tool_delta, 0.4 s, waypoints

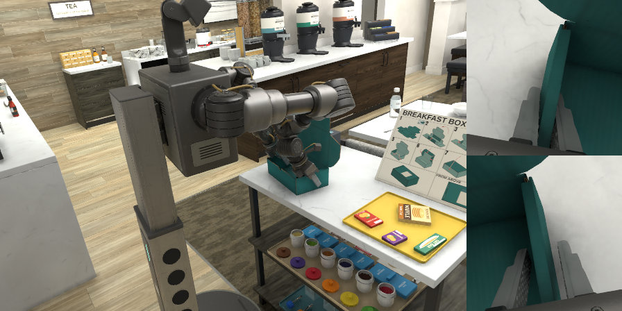R 257 683 1212, 48 85 21, 40 0 -92, 30. L 171 683 1418, 47 85 24, 40 3 -91, 11. Base. Camera 719, -4 41 91, 99 10 0

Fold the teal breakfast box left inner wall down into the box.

R510505468500499500501 L491500519504502501512
